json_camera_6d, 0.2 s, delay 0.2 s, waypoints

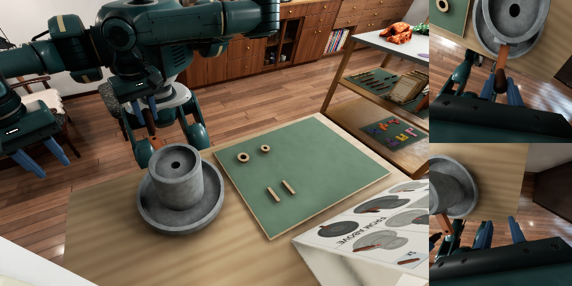R -327 44 401, 5 71 71, -75 49 -44, 34. L -179 -69 536, 2 71 70, -82 42 -40, 25. Base. Camera 535, -2 -71 -70
{"right": {"position": [-0.327, 0.044, 0.401], "rotation": [0.661, 0.509, -0.551, -0.749, 0.494, -0.442], "gripper": 0.034}, "left": {"position": [-0.179, -0.069, 0.536], "rotation": [0.575, 0.567, -0.590, -0.818, 0.417, -0.396], "gripper": 0.025}, "base": [0.000, 0.000, 0.000]}

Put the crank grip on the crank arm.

{"right": {"position": [-0.327, 0.044, 0.401], "rotation": [0.661, 0.509, -0.551, -0.749, 0.494, -0.442], "gripper": 0.034}, "left": {"position": [-0.179, -0.067, 0.539], "rotation": [0.576, 0.570, -0.586, -0.817, 0.418, -0.397], "gripper": 0.000}, "base": [0.000, 0.000, 0.000]}
